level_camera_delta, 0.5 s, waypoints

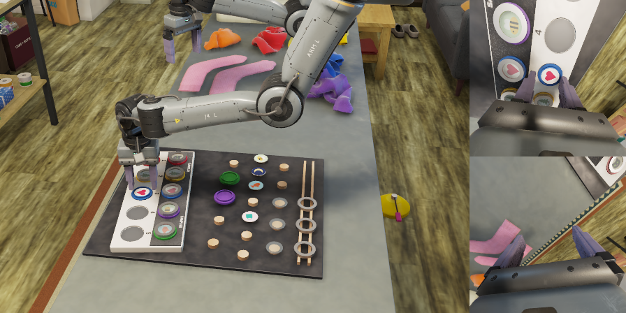R -157 622 1484, 0 100 0, -69 0 -73, 94. L -240 803 1079, -1 100 0, -100 -1 -2, 47. Base. Camera 859, 0 56 83, 100 1 0

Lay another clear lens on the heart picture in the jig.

R500500500 L694485481500453499503 B500500500
